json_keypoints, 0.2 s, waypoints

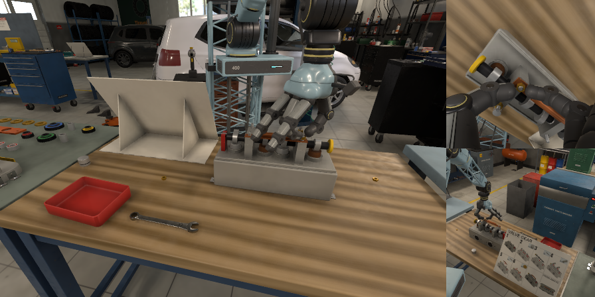R 768 -21 165, 1 0 -100, 28 -96 0, 13, tips 0 -19 158, 30 126 156, 0 17 160, -30 124 157. Base. Camera 1221 -312 394, -87 16 -47, 18 98 0
{"arm": {"points": [766.8, -21.6, 284.9, 763.0, -5.5, 164.9, 772.1, -37.0, 164.8], "thumb": [0.0, -19.0, 157.7], "index": [30.3, 125.5, 156.1], "middle": [0.0, 17.0, 160.4], "ring": [-30.3, 124.4, 156.8]}, "base": [0.0, 0.0, 0.000]}

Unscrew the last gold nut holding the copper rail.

{"arm": {"points": [767.1, -21.9, 284.6, 766.0, -5.3, 164.6, 769.9, -38.2, 164.6], "index": [30.3, 124.9, 157.0], "middle": [0.0, 17.2, 160.3], "ring": [-30.3, 124.6, 157.0]}, "base": [0.2, 0.0, 0.000]}
